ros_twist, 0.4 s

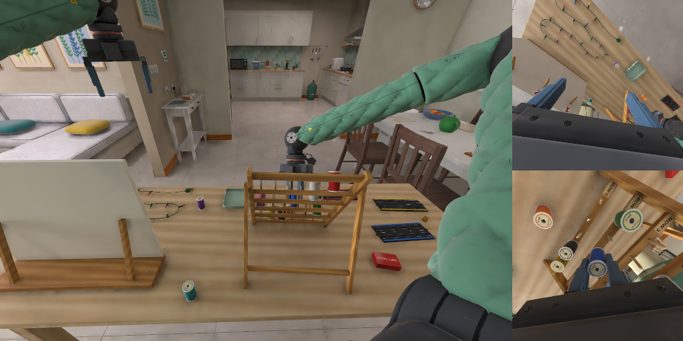R 535 -414 932, -43 26 -87, -87 -37 32, 29. L 839 6 1277, 0 0 -100, 0 -100 0, 110. Base. Camera 142 -47 1373, 75 -40 -53, -47 -88 0

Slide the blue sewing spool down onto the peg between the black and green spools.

right_twist: {linear: {x: -0.018, y: 0.011, z: -0.039}, angular: {x: 0.00, y: 0.00, z: 0.00}}
right_gripper: {position: 0.000}
left_twist: {linear: {x: 0.000, y: 0.000, z: 0.000}, angular: {x: 0.00, y: 0.00, z: 0.00}}
left_gripper: {position: 0.110}
cmd_vel: {linear: {x: 0.000, y: 0.000}, angular: {z: 0.000}}
